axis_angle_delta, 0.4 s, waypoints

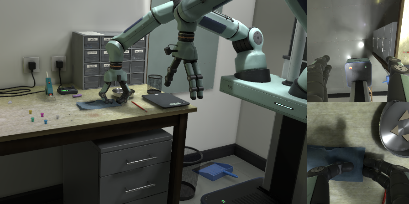R 647 -487 3, 0 0 -100, -100 7 0, 22, tips 0 -22 159, 15 22 160, -15 22 160. L 605 -21 200, 0 0 -100, 0 -100 0, 152, tips 0 92 177, 15 -91 178, -15 -91 178. Camera 1405 999 532, -53 -80 -29, -84 54 6

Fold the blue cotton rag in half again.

right position: -0.1 0.0 -0.1; rotation: 0.22 0.97 0.13 0.2; gripper: 1.2; thumb: 0.0 0.3 0.0; index: 0.0 -0.7 0.0; middle: 0.0 -0.7 0.0
left position: 0.0 0.0 0.0
